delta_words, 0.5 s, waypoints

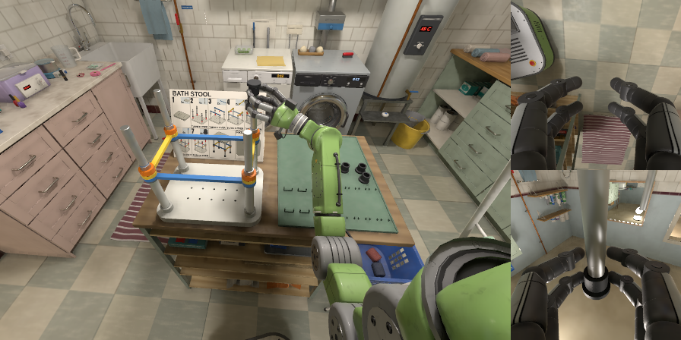R -5 300 608, -80 -27 54, -56 0 -83, 26, tips 18 -21 147, 18 21 146, -18 22 147, -18 -22 147. L -598 651 -90, 0 100 0, -100 0 2, 34, tips 18 25 146, 18 -25 146, -18 -25 147, -18 25 147. Base. Head -13 46. Camera 671, 0 72 70, 100 0 0

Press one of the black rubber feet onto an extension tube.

R down 8 open 1t500500500i500500500m500493498r500509497 L right 0 tipaway 0 open 1t500500500i500500500m500500500r500500500
